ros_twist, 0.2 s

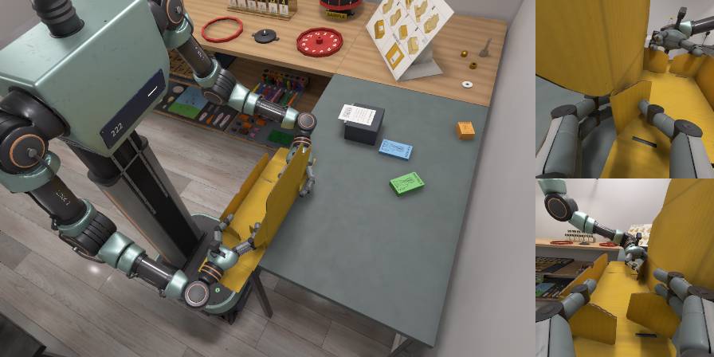R 364 -36 901, 5 100 -3, 99 -5 11, 80, tips 0 -48 145, 12 47 147, -12 50 146. L 448 150 856, 21 -93 -31, -97 -22 0, 33, tips 0 27 145, 12 -23 146, -12 -23 146. Base. Camera 718 -388 1764, -33 49 -81, 90 42 -11

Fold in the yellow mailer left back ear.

right_twist: {linear: {x: 0.000, y: 0.000, z: 0.000}, angular: {x: 0.00, y: 0.00, z: 0.00}}
right_gripper: {position: 0.083}
right_thumb: {thumb_x: 0.000, thumb_y: 0.010, thumb_z: 0.002}
right_index: {index_x: 0.000, index_y: -0.007, index_z: 0.001}
right_middle: {middle_x: 0.000, middle_y: -0.013, middle_z: -0.002}
left_twist: {linear: {x: -0.003, y: 0.004, z: 0.001}, angular: {x: 0.00, y: 0.00, z: 0.00}}
left_gripper: {position: 0.050}
left_thumb: {thumb_x: 0.000, thumb_y: 0.034, thumb_z: 0.000}
left_index: {index_x: 0.000, index_y: -0.020, index_z: 0.002}
left_middle: {middle_x: 0.000, middle_y: -0.027, middle_z: 0.002}
cmd_vel: {linear: {x: 0.000, y: 0.000}, angular: {z: 0.00}}
